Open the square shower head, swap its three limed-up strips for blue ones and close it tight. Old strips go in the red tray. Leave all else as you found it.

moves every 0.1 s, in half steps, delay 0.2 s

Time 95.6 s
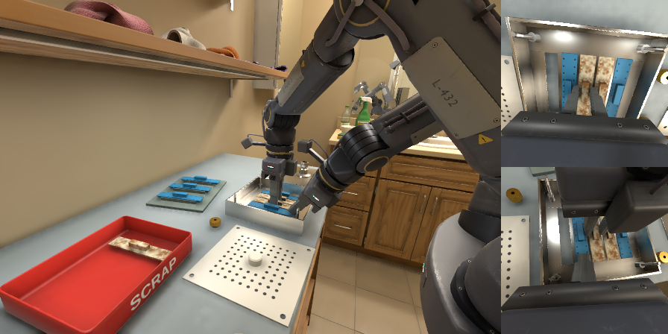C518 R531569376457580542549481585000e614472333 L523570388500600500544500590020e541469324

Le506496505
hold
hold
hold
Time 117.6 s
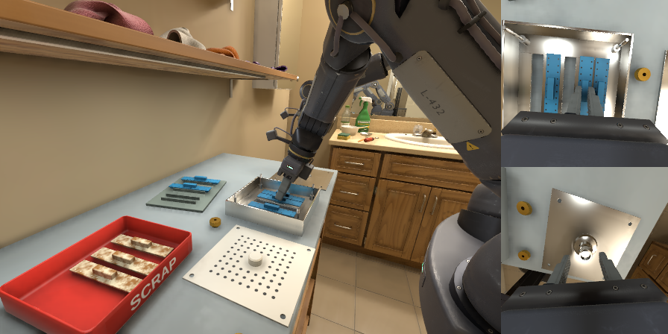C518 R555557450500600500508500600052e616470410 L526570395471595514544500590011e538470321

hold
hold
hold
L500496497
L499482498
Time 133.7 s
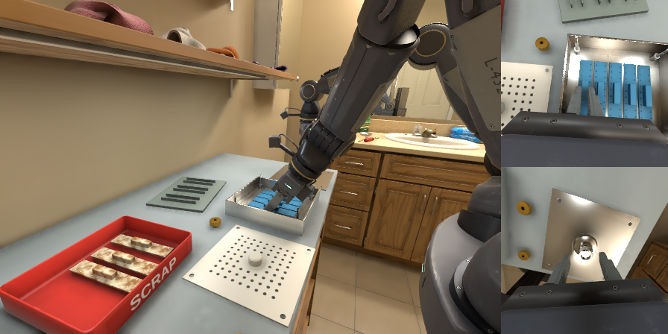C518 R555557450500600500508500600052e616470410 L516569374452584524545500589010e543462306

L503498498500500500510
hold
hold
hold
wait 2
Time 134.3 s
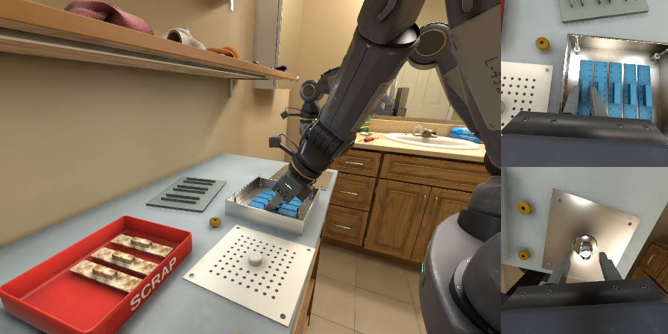C518 R555557450500600500508500600052e616470410 L516569374452584524545500589020e544462306

L500490500
L500474500
L502462499
L503456498
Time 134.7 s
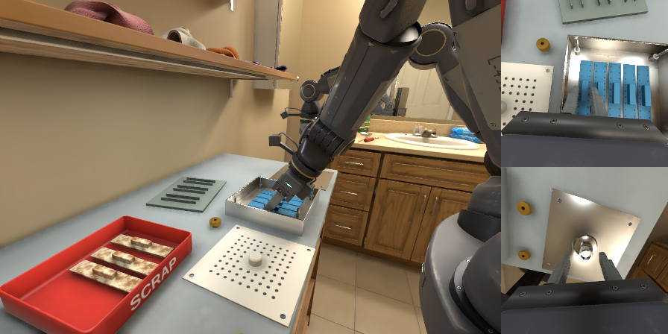C518 R555557450500600500508500600052e616470410 L516566374452585524545500589020e545461305

L503464500
hold
hold
hold
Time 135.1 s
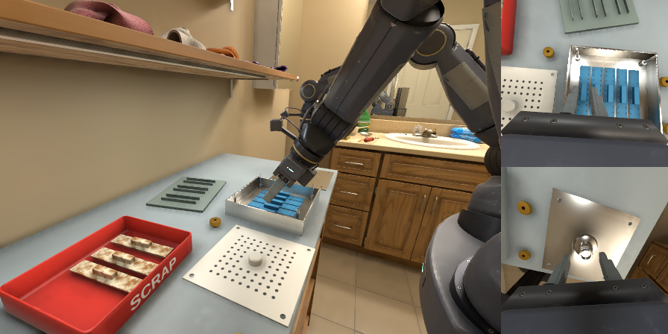C518 R555557450500600500508500600052e616470410 L516560374452585524545500589020e548459301

hold
L496500474499494488500
L490502445498486477524
L483504423495480469500
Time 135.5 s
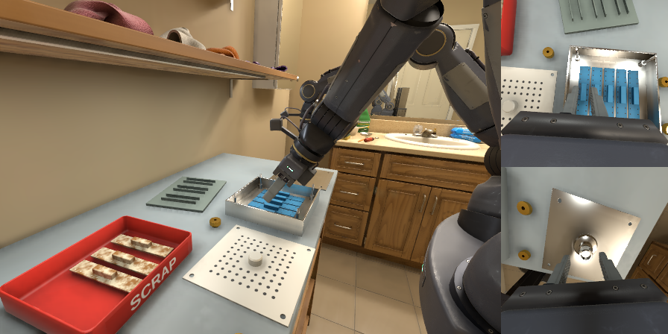C518 R555557450500600500508500600052e616470410 L516560373455586522543499590020e548459300

L482506411492478466500
L483506406493476463500
L484506407490476463500
L484508410487476465500
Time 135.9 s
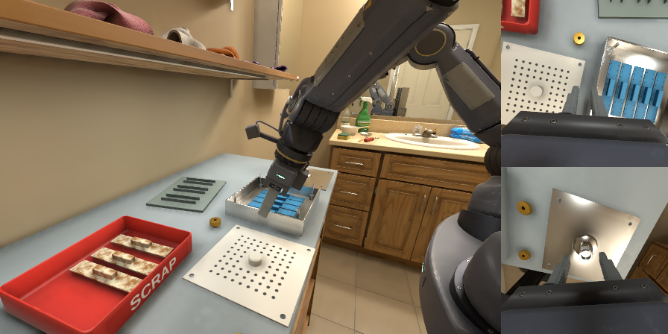C518 R555557450500600500508500600052e616470410 L512561354475596513527494596033e550458289

L487510415488478467500
L491518437489482475500
L494522455491488484500
L499514478495494494500
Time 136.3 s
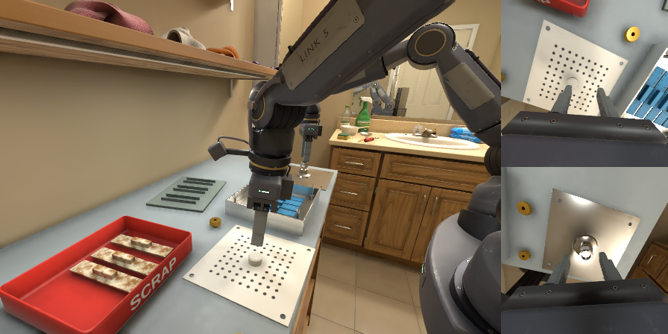C518 R555557450500600500508500600052e616470410 L508564337497600502510498599044e549460284

L501504494499498498500
hold
L502498499
R503502500 L502500499
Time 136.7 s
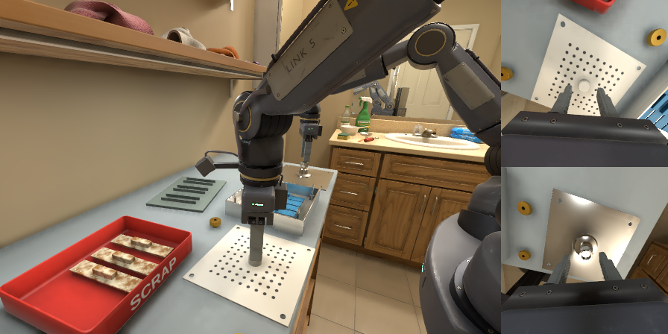C518 R555557450500600500508500600052e616470410 L508566334500600500507500600044e547461284

R504522502 L502514499
R502542503500498500500 L500528500
R502546503 L499530498
R503536500 L502520499500500500469
R502524499 L503508498
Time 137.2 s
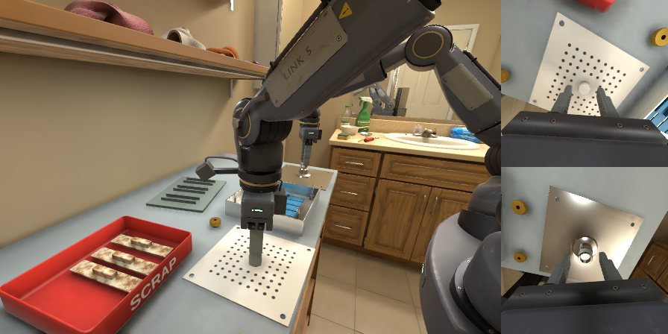C518 R555563451500600500507500600052e615472411 L508570334500600500507500600044e544462285

R502516499
R503508500 L503500500
hold
hold
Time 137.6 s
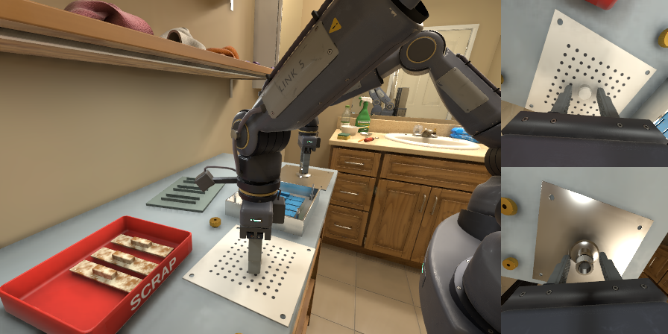C518 R555568451500600500507500600052e613473412 L508572334500600500507500600041e543463286

R502498499500500500468
hold
hold
hold
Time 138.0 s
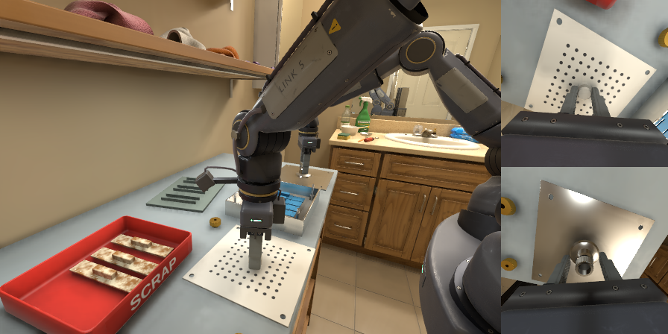C518 R555568451500600500507500600051e613473412 L508573334500600500508500600025e543463286

hold
hold
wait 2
L503476500
L503454500
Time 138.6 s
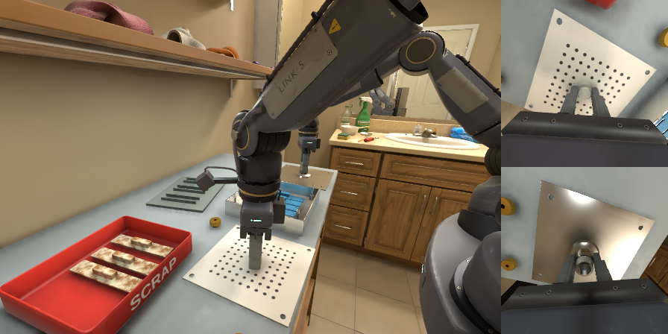C518 R555568451500600500507500600031e613473412 L508573334500600500508500600025e543463286

L503438508
L506434518
L508440529501502502500
L514454539
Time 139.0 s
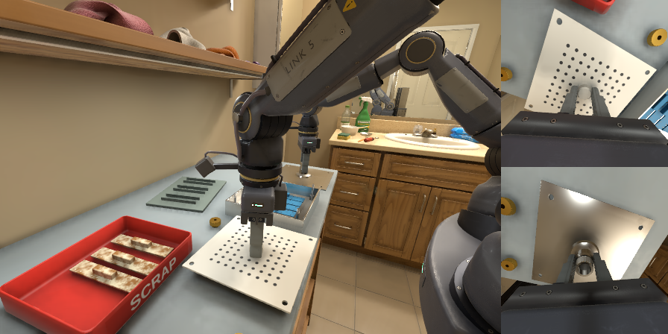C518 R555568451500600500507500600031e613473412 L508563335500600500507500600025e549459284

L518470559
L522482578
L529494598
L533500612500500500500
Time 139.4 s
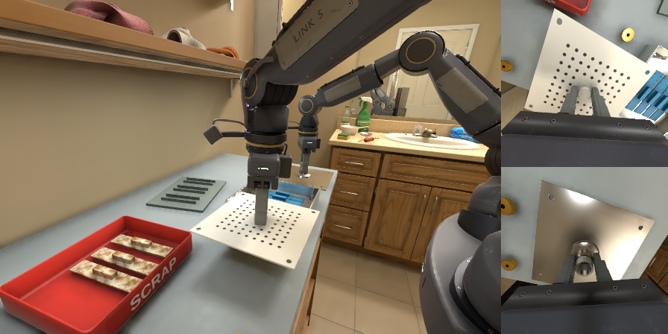C518 R555568451500600500507500600031e613473412 L511554346500600501508499600025e548459288

L536502620
L535502616
L532502601
L524500577500498500500
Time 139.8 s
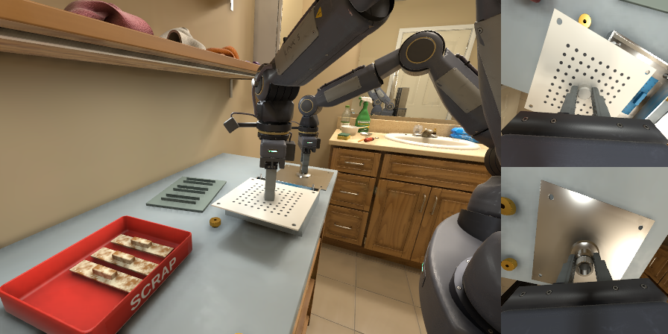C518 R555568451500600500507500600031e613473412 L517555370500600500508500600025e540465304

L517500557
L512498541
L506498518
L504498505
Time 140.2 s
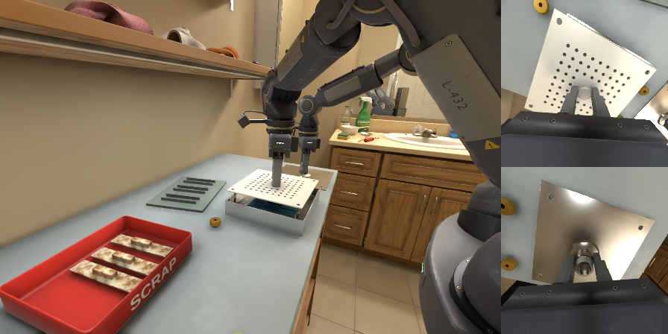C518 R555568451500600500507500600031e613473412 L522555386500600500507500600025e538469315

hold
hold
L502500499
L502504499
L500508497
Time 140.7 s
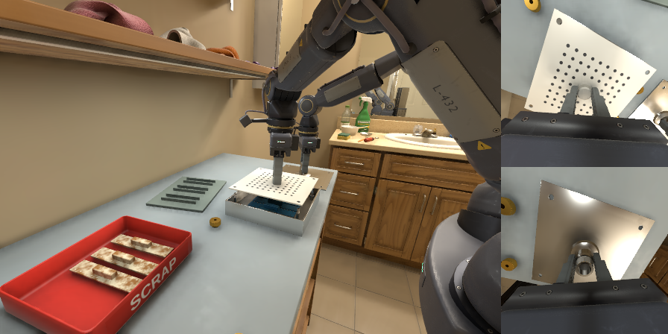C518 R555568451500600500507500600031e613473412 L522555388500600500507500600025e538469316

L500510497
L502510499
L502510499
L502510499
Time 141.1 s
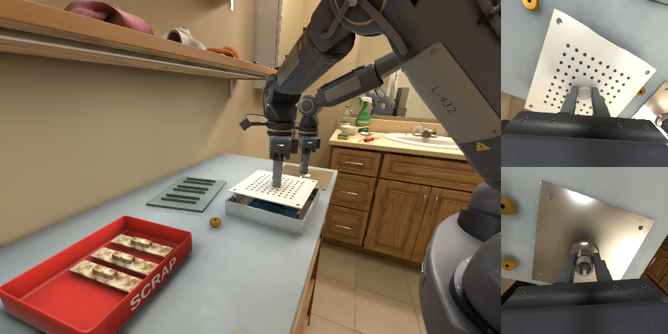C518 R555568451500600500507500600031e613473412 L522558388500600500507500600025e537469316

L502510499
L502510499503500500500
L502508499
L502508499
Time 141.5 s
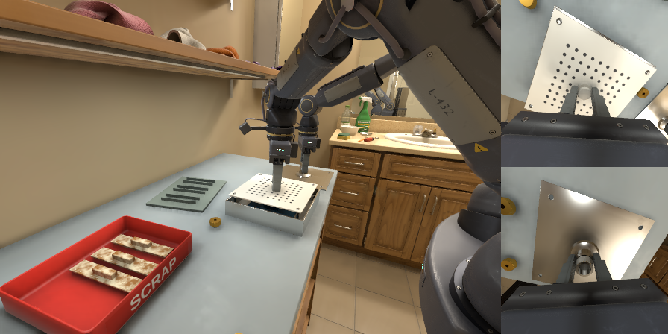C518 R555568451500600500507500600031e613473412 L522560388500600500507500600025e536470317

L502510499
L502498499
hold
hold
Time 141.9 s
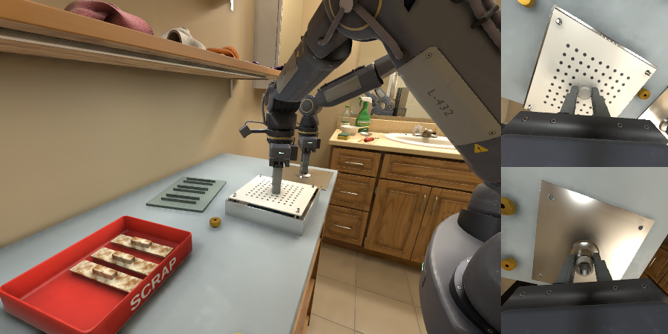C518 R555568451500600500507500600031e613473412 L522561388500600501507499600025e536470317

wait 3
L500498500
L500500500
hold
L500500497
hold
L503500498
hold
L504500499
L503502500
L502502503
hold
L500500500
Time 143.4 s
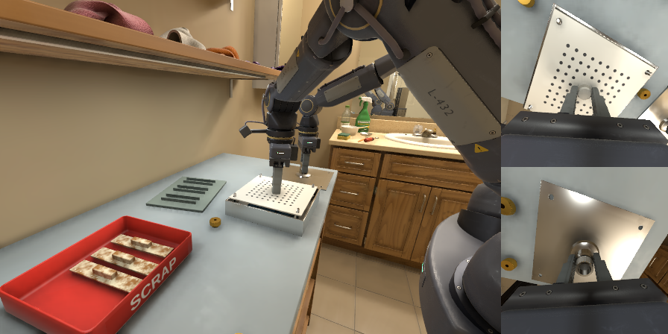C518 R555568451500600500507500600031e613473412 L522561388500600501507499600025e536471317

hold
L500498497
hold
hold
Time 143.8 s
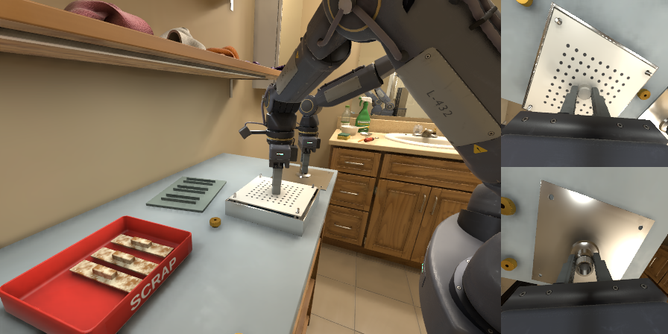C518 R555568451500600500507500600031e613473412 L522562388500600501507499600025e536471317

hold
L502500499
L502504499
L502510499
L502510499
L502510499
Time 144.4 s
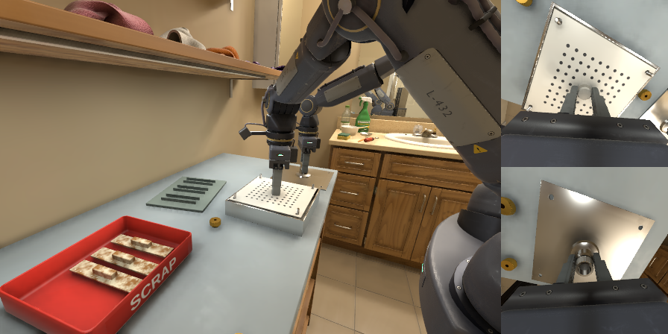C518 R555568451500600500507500600031e613473412 L522563388500600501507499600025e536471317

L502510499
L502510499
L502508499
L502506499
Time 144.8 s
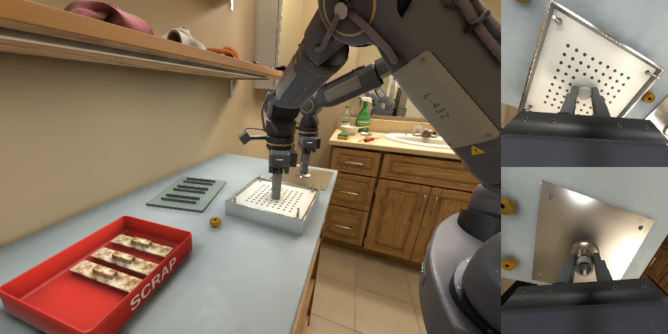C518 R555568451500600500507500600031e613473412 L522566388500600501507499600025e535472318

L502504499
hold
hold
L503500500500500500520
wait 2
L502500499
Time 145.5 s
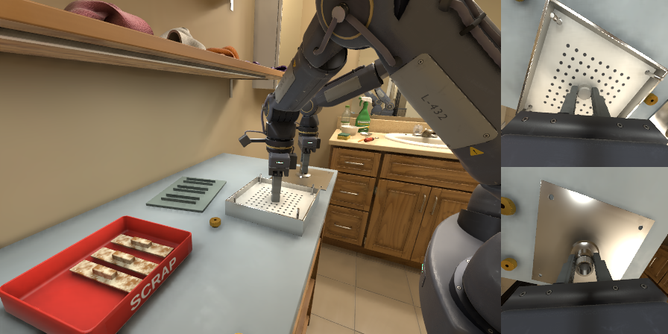C518 R555568451500600500507500600031e613473412 L522567388500600501507499600025e535472318

hold
hold
R502494499 L502494499
R502476499 L502478499
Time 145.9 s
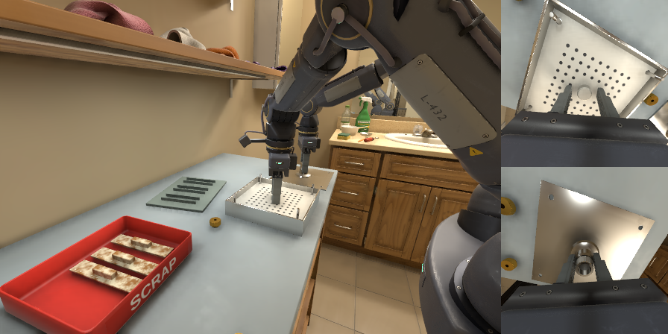C518 R555568451500600500507500600031e613473412 L522567388500600501507499600045e535472318

R498452494 L499462496500492500500
R491426477 L490462480500458500500
R480414455 L481474464500424500500
R463434426 L476488453500406500500
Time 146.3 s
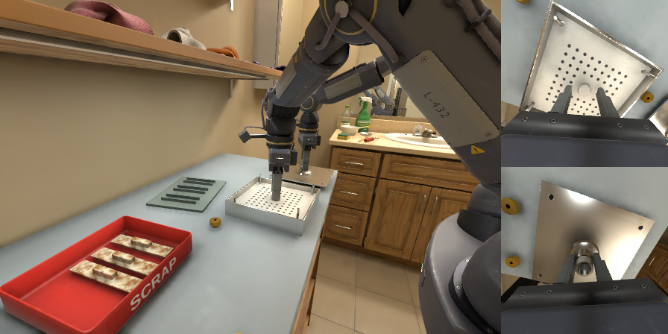C518 R555562450500600500507500600031e616470410 L522562387500600501501499600045e537469316

R449464403 L473498453502400499500
R444486393 L468504456500398497500
R444494390 L462504458499398498500
R444496390 L453502463500398500500
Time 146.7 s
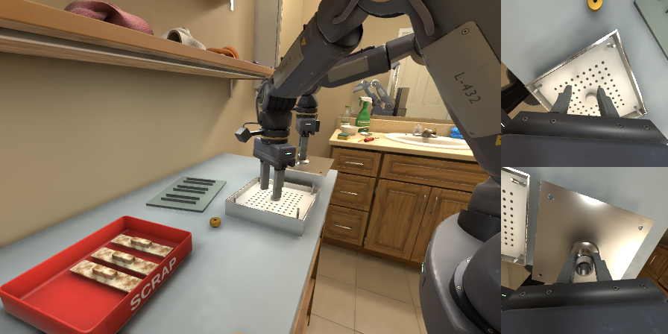C518 R546551433500600500507500600031e613467401 L516560378500600501436499577045e541465311

R443496388 L447502465500398500491
R446498393 L439502470499400498500
R448498395 L431504474499398498500
R456496413 L428506476500402500500
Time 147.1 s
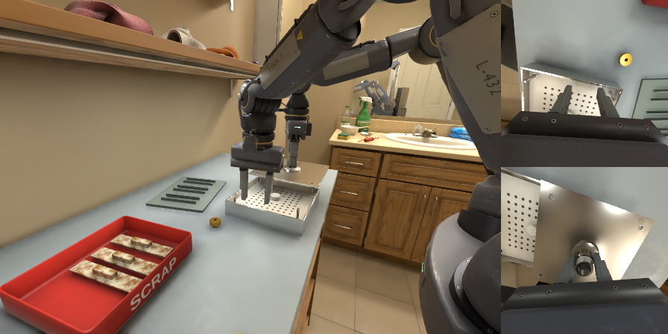C518 R533551409500600500507500600031e605469390 L505561370500600501401500511044e541465311

R465496429 L429510478500404500500
R477496448 L443518483500422500500
R485496466 L462522488498446501500
R494496485 L482514496500474503500
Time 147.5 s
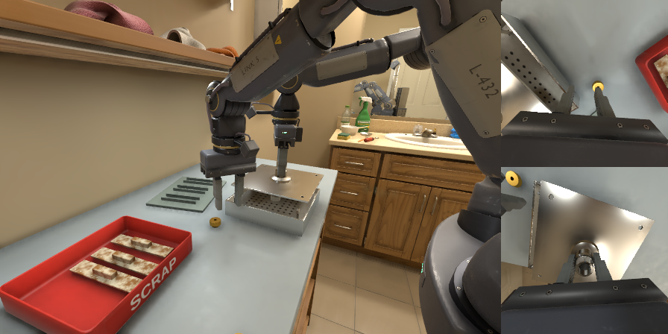C518 R524551391500600500507500600031e599473382 L489563365501600501418501442036e537469315

L497502500501492502500
hold
hold
hold
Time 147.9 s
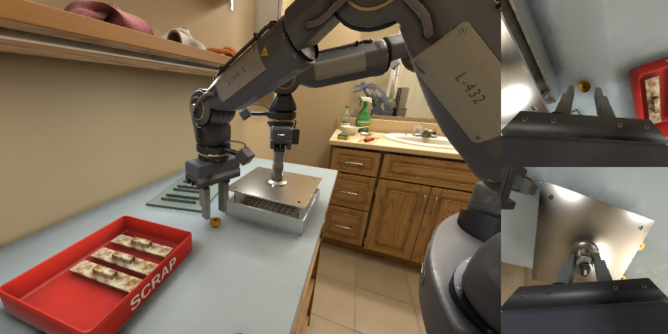C518 R522551388500600500507500600031e599474381 L485566364500600501430500428036e537470316

hold
R504494502 L504498502
hold
hold
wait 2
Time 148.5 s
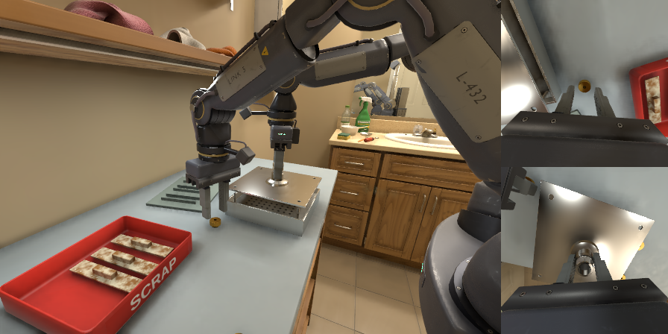C518 R522551388500600500507500600031e599474381 L486566364500600501430500429036e537470316

R503502500
R502506499
R502508499
R502506499
R503506500
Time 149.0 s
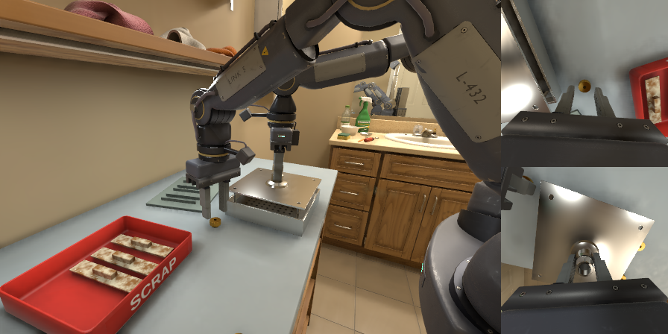C518 R522553388500600500507500600031e598474381 L486566364500600501430500429036e537470316

R503508500
R503508500e495504494
R504506499
R504506499
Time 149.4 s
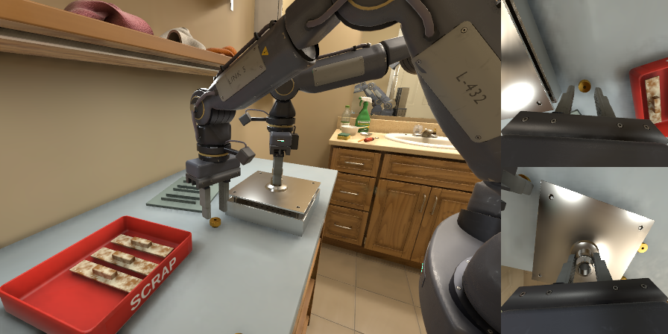C518 R522555388500600499507501600031e598475381 L486566364500600501430500429036e537470316

R503508500
R503508500
R503508500
R503504500
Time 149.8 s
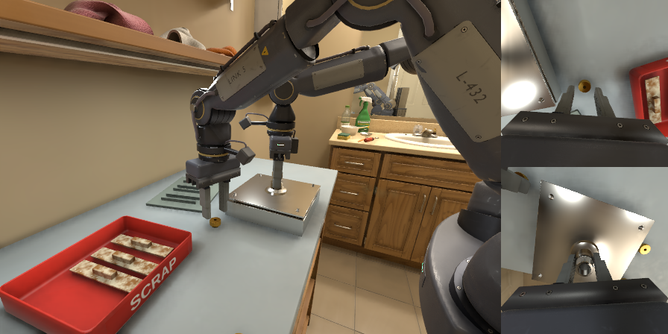C518 R522558388500600500507500600031e597475381 L486566364500600501430500429036e537470316

hold
hold
R503500500500498500521
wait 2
L503498500
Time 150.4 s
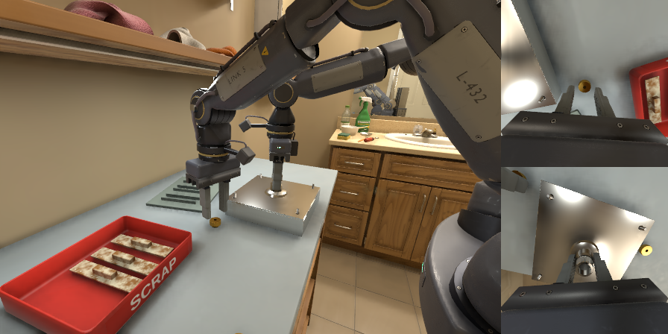C518 R522558388500600500507500600031e597476381 L486566364500600501430500429036e536470316

hold
hold
R503490500
R503462500
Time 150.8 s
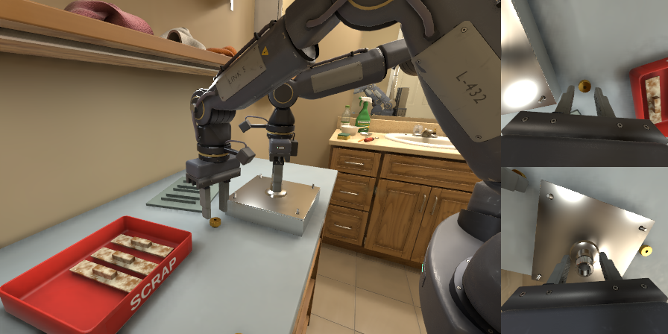C518 R522559388500600500506500600052e597476381 L486566364500600501430500429036e537470316

R503438500
R504442502501498502500
R507460512500486500500
R514482542499460498500
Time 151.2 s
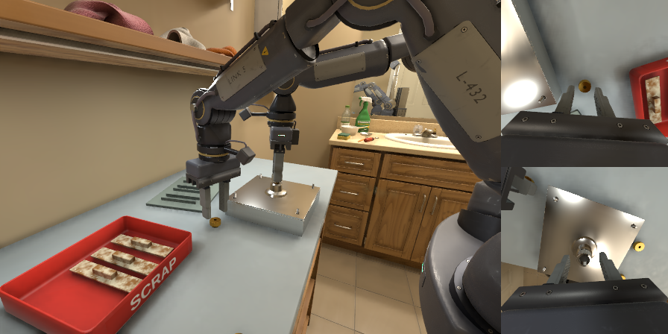C518 R522549388499600500506500600052e599473381 L486566364500600501430500429036e537470316

R520500575497432500484
R524528594498410501500
R523552599501400502500
R521568596501398502500
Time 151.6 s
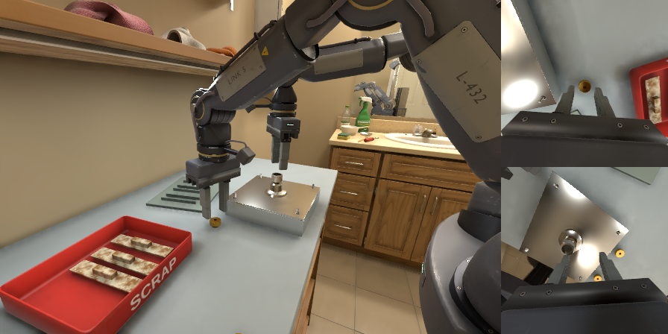C518 R525549402500600499461501592052e601473391 L486566364500600501430500429036e536470316

R518570586501406502500
R515560568501424502500
R511540546501448502500
R507520522501472502500
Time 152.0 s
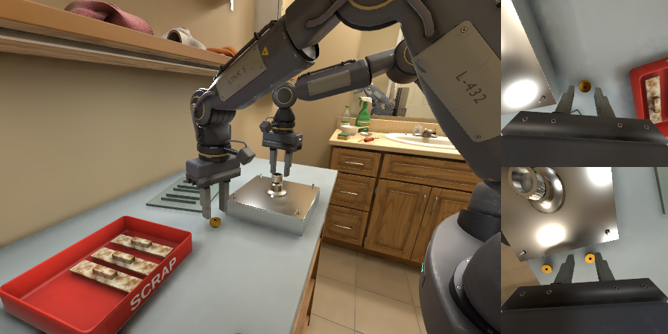C518 R529563421500600499412500547036e602480405 L486566364500600501430500429036e537470316

hold
R503498500
hold
hold
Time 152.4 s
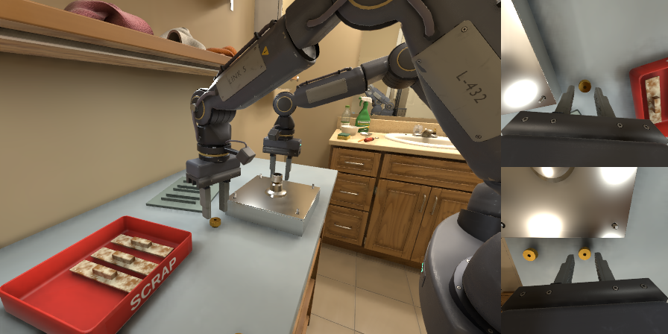C518 R529566424499600500407500536036e602481407 L486566364500600501430500429036e537470316

R502502499 L503500500
R502516499502502499500 L502516499
R502532499 L502532499
R502530499 L502530499
R502520499 L504520499
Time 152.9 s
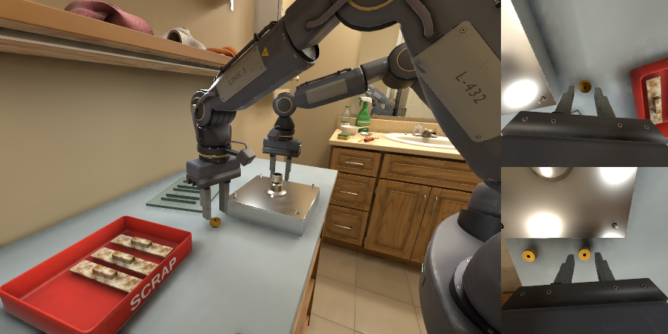C518 R529570424500600500407500537036e601483407 L486570364500600501430500429036e535471317

R502510499 L504508499498500501500
L502500499
hold
R503496500500500500482 L503498500500500500482
